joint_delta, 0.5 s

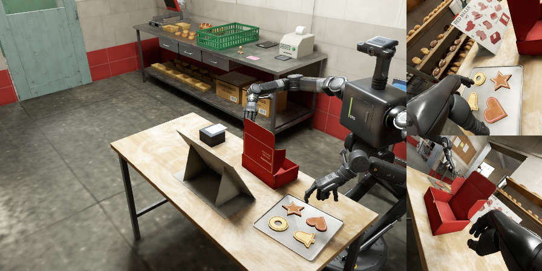R joints 46 73 -43 90 131 -54 -65, 489 -335 973, 22 36 -91, 48 77 42, 10, tips 15 34 124, 21 59 125, 4 59 125, -12 60 121, -27 62 110. L joints 48 65 -39 112 65 -69 19, 483 306 959, 2 0 -100, -95 32 -2, 96, tips 15 12 123, 23 -106 124, 6 -106 125, -10 -40 66, -22 -39 60. Torso joints 290. Base. Camera 1229 1161 1879, -25 -83 -50, -95 31 -4

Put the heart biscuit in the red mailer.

R500500500500500500500499t500500499i500500499m500500500r500500500l500500500 L458501490491475547496500t500499501i500502501m500501500r500500500l500500500 B500500500
